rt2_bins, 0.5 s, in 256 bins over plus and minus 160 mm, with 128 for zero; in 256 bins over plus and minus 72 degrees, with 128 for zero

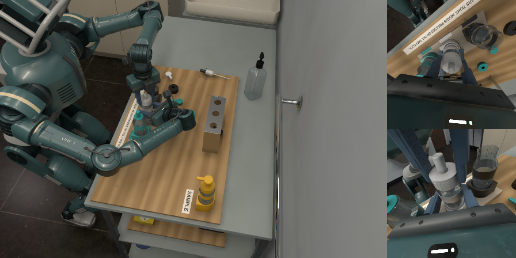R 380 31 102, -84 42 -35, 45 89 -1, 48. L 382 31 157, -1 0 -100, 71 71 -1, 44. Base. Camera 681 -761 1004, -9 63 -78, 98 18 3

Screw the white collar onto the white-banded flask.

0 136 125 130 128 128 125 100 129 127 135 128 128 130 116 128 128 128
